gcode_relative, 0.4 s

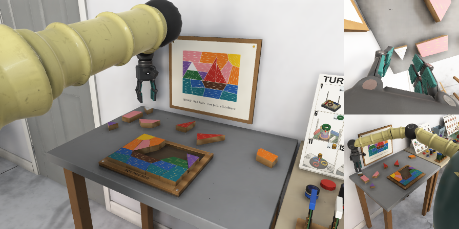R 942 66 79, -1 0 -100, -78 63 1, 52. Base. Camera 0 -597 455, 81 45 -38, 49 -87 -1

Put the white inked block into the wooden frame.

G91 G1 X3.2 Y3.2 Z-4.5 A0.0 B0.1 C-0.3 S51.6
